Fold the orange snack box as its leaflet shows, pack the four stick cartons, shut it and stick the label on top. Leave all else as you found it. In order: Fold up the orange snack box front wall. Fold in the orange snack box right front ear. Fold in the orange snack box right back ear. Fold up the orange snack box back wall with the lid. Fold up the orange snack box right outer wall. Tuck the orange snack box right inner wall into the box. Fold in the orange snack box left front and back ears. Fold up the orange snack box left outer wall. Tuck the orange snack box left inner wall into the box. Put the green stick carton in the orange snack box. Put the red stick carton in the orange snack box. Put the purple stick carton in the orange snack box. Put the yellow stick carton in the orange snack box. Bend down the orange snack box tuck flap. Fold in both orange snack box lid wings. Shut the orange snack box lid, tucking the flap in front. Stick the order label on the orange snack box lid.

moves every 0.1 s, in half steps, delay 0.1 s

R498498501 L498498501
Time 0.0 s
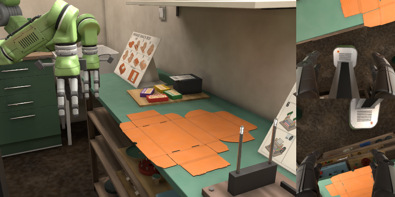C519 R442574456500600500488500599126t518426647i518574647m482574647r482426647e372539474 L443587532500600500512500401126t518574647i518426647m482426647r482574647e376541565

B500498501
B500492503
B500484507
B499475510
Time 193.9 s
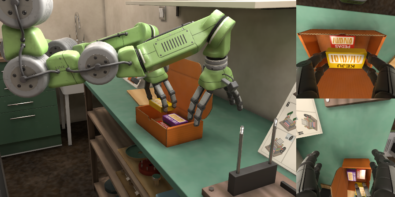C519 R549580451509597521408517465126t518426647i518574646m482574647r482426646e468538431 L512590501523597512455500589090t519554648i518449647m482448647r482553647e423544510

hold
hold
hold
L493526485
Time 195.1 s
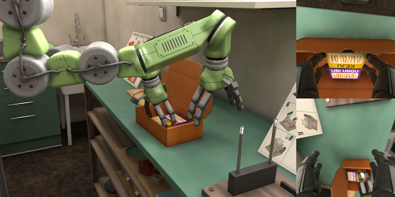C519 R549580451509597521408517465126t518426647i518574646m482574647r482426646e468538431 L511607496523597512455500589090t519554648i518449647m482448647r482553647e422551509

hold
Lt500497500i500506500m500506500r500492500
Lt500499500i500500501m500500501r500500501
Lt500501500i500499500m500499500r500501500
Lt500502500i500499500m500499500r500501500
Lt500503500i500499500m500498500r500502500
Lt500503500i500498500m500498500r500502500
Lt500507500i500491500m500492500r500508500
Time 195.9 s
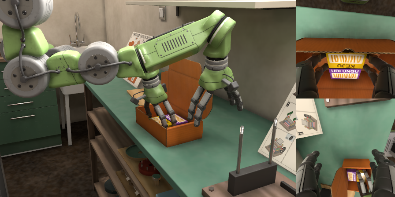C519 R549580451509597521408517465126t518426647i518574646m482574647r482426646e468538431 L511607496523597512455500589096t519558647i518446647m482445647r482557647e422551509

Lr500506500
Lt500503499m500494499
hold
hold
Lm500499500
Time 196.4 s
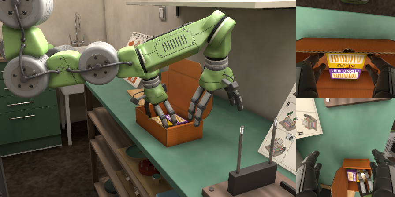C519 R549580451509597521408517465126t518426647i518574646m482574647r482426646e468538431 L511607496523597512455500589109t519562647i518438647m482438646r482562647e422551509

L496488502
L496468502
L502444510
L508424523
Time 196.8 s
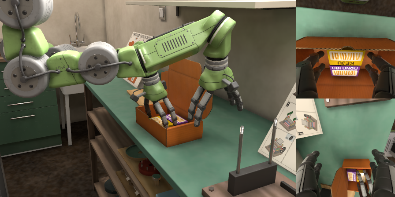C519 R549580451509597521408517465126t518426647i518574646m482574647r482426646e468538431 L511601497523597512455500589109t519563647i518438647m482437647r482562647e422549509

L498428547499500503500
L474452573498500505500
L455472593497500508500
L449478599497498508500
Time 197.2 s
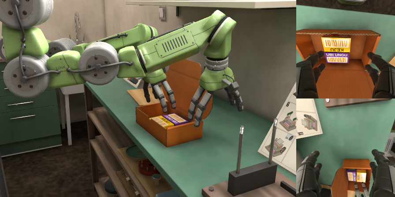C519 R549580451509597522408517465126t518426647i518574646m482574647r482426646e468538431 L508590510520597510455500589109t519563647i518438647m482437647r482562647e420545514

L448478601497498508500
L448480601497500508500
L449480599497500508500
L449480599497500508500
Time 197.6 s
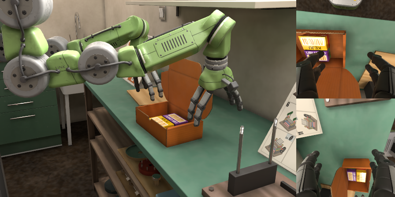C519 R549580451509597521408517465126t518426647i518574646m482574647r482426646e468538431 L497586530516598507455501589109t519563647i518438647m482437647r482562647e413544520

L459484578497500508500
L477492541
hold
hold
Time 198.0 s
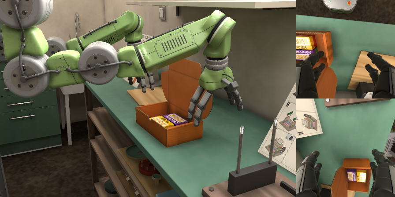C519 R549580451509597521408517465126t518426647i518574646m482574647r482426646e468538431 L492584541513599506455500589109t519563647i518438647m482437647r482562647e412545522

hold
hold
L498498501
B492495500
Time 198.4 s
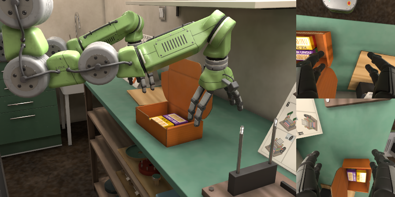C519 R549580451509597521408517465126t518426647i518574646m482574647r482426646e468538431 L492584540512599506455500589109t519563647i518438647m482437647r482562647e412545522

B480486500
B466476500
B459472501
B458472500
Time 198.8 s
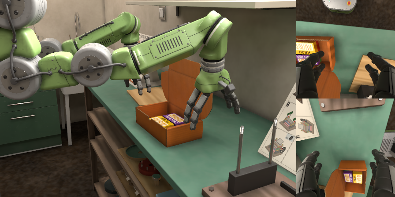C519 R542580440509597521408516464126t518426647i518574646m482574647r482426646e460538419 L485585530512599506455500589109t519563647i518438647m482437647r482562647e404545510

B466476500
B479485500
hold
hold
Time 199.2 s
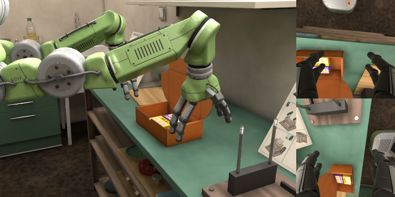C519 R534579427510597522408517465126t518426647i518574646m482574647r482426646e454538409 L477583516513599507455499589109t519563647i518438647m482437647r482562647e398545500

hold
hold
hold
hold
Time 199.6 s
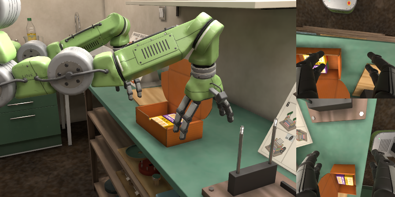C519 R536580431509597521408516464126t518426647i518574646m482574647r482426646e455538410 L479585520512599506455500589109t519563647i518438647m482437647r482562647e398545501

hold
hold
hold
hold
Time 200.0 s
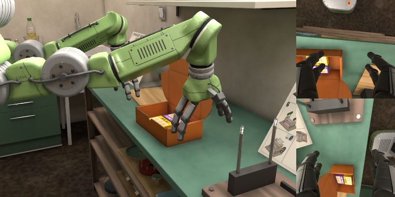C519 R535580429509597521408517465126t518426647i518574646m482574647r482426646e455538409 L479584519512599506455500589109t519563647i518438647m482437647r482562647e399545501

R480504533t500503500i500498500m500498500r500503500 L515482524476472496500t500497500i500501500m500502500r500498500
R458508561503498497500t500508500i500492500m500492500r500508500 L533462542453444493500t500492500i500507500m500508500r500493500
R448514579t500512500i500488500m500489500r500512500 L541452556441428492500t500488500i500511500m500512500r500489500
R452514582502498495500t500511500i500488500m500489500r500511500 L542454558441428492500i500511500m500512500r500489500
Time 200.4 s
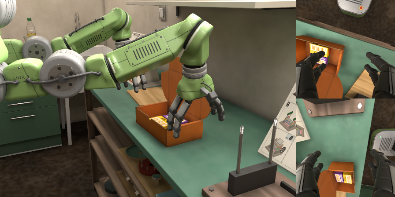C519 R529582439511597522409518464116t518434647i518566647m482566647r482434647e449540412 L485579525517597485430523568096t519555647i518443647m482444647r482556647e405539508

R453514584503496497500t500508500i500489500m500490500r500511500 L545454554440430495500t500494500i500511500m500512500r500489500
R454514581503496497500t500506500i500489500m500490500r500511500 L549452548437436498500t500496500i500511500m500512500r500489500
R453514579t500505500i500488500m500490500r500511500 L554448537434442506500t500496500i500511500m500512500r500488500
R453516579503498497500t500505500i500489500m500490500r500511500 L561444527429448513500t500494500i500511500m500512500r500488500
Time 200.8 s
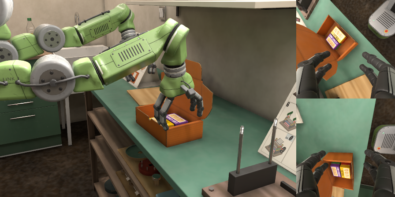C519 R520585457513596524410521462092t518444647i518552647m482554647r482448647e442543416 L495569534531584455410541515075t519548647i518457647m482458647r482543647e412530521

R453516579503496497500t500507500i500488500m500490500r500511500 L564440519425454519500t500492500i500510500m500505500r500490500
R453516579503496497500t500508500i500488500m500489500r500512500 L566438514422458523500t500491500i500505500m500505500r500495500
R453514579t500509500i500488500m500489500r500512500 L567438511421460523500t500490500i500504500m500503500r500497500
R457512573504498498500t500508500i500488500m500489500r500512500 L564442510426462521500t500498500i500505499m500506499r500495499
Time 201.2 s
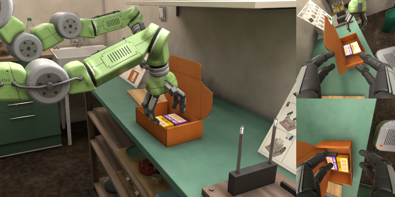C519 R511588473515596525411524461069t518453647i518538647m482541647r482461647e437546419 L509556537538556426408520468057t519537647i518465647m482465647r482534647e425522535

R471508547504498498500t500508500i500488500m500488500r500512500 L539464504451474514500t500495499i500512498m500511498r500489498
Rt500508500i500488500m500488500r500512500 L514486498t500499500i500501500m500501500r500499500
Rt500511500i500495500m500487500r500506500 Lt500495500i500503500m500503500r500497500
Rt500512500i500494500m500494500r500506500 Lt500499501i500495501m500495501r500505501
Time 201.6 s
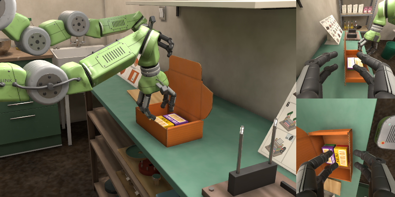C519 R507590480516595526412525460046t518463647i518525647m482527647r482474647e435547420 L515550538544542420411506455047t519534646i518471646m482471646r482529646e427522539

Rt500513500m500495500 Lt500499500
Rt500504499i500494499m500494498r500506499
Rt500511496i500482494m500481494r500518494 L498500496r500502500
R498498496t500502499i500499499m500498499r500501499 L497500495
